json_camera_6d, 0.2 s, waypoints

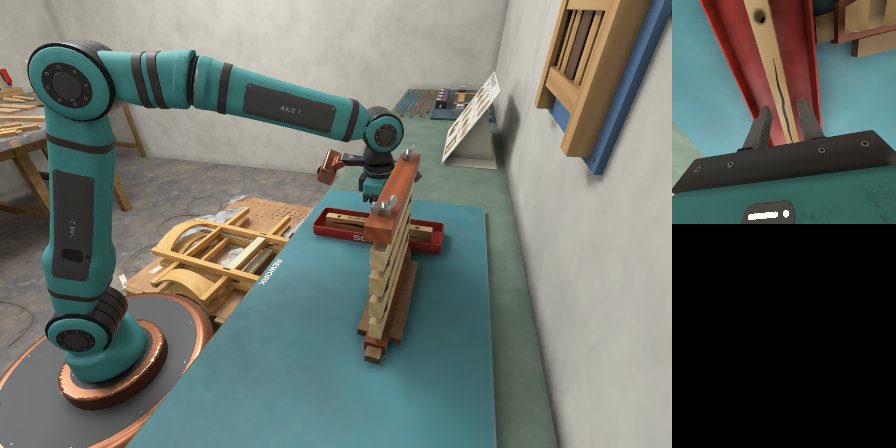R 104 -13 825, 4 84 54, -33 52 -79, 36. Camera 1270, -4 -84 -54
{"arm": {"position": [0.104, -0.013, 0.825], "rotation": [0.942, 0.143, -0.303, -0.333, 0.519, -0.787], "gripper": 0.036}}

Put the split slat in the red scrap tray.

{"arm": {"position": [0.085, -0.058, 0.803], "rotation": [0.942, 0.145, -0.303, -0.333, 0.520, -0.786], "gripper": 0.036}}
